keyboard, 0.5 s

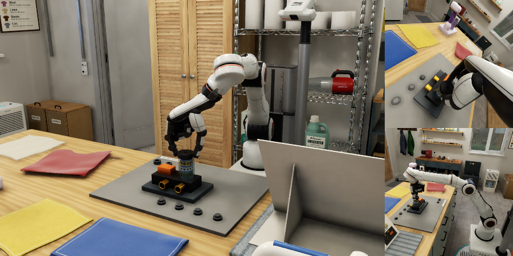R -31 424 1159, -1 100 -2, -94 0 33, 26, tips 20 34 176, 21 99 178, 9 63 89, -14 60 80, -31 59 72. Base. Camera 578, -1 29 96, 100 2 0

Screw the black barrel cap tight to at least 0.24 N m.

> e14 x15 thumb 0 -5 1 index -1 5 1
